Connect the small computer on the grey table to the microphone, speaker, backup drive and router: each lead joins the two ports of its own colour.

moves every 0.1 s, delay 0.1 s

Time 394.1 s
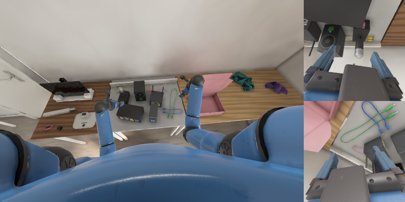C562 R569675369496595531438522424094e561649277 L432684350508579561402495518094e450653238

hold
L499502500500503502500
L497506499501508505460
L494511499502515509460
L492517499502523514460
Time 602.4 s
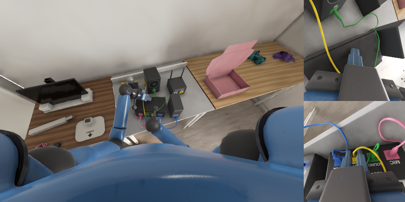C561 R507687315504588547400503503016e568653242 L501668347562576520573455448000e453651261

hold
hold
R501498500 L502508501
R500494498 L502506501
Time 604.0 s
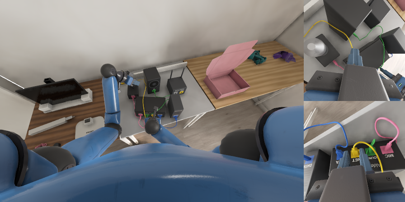C562 R506681311504588548400503503028e568652242 L478640364553578533569482430003e449644281

L454492525512509512500
L452501523510510514500
L453510524507510514500
L455516525503509514500
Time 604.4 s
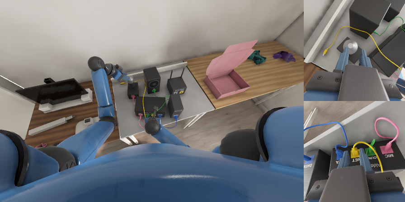C562 R506681311504588548400503503028e569652242 L457637375543581539559507420031e443639288

L460522527501508514500
L465529527500508513500
L471536526500507511500
L476541525501506510500
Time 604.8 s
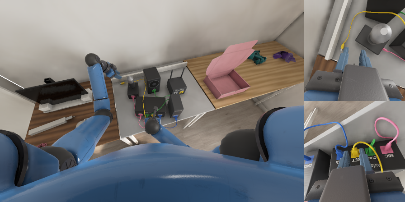C562 R506681311504588548400503503028e569652242 L439649387531588535545518413031e437633296

L481545522501505508500
L484547520502504507500
L487547518503503507500
L490544515503503506500
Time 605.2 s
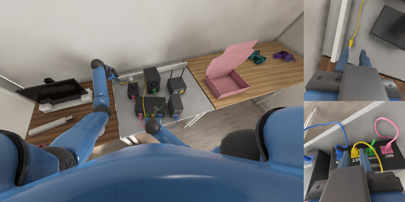C562 R506681311504588548400503503028e569652242 L431669396523591534536525410031e435629299

L494533511502502504500
L497522506502501502500
L499511503
L500503500
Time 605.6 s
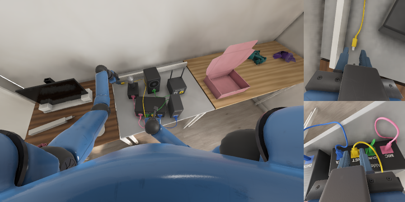C562 R506681311504588548400503503028e569652242 L428682400520591536531529410031e435627302

hold
hold
L501504502
L501509503500499500500
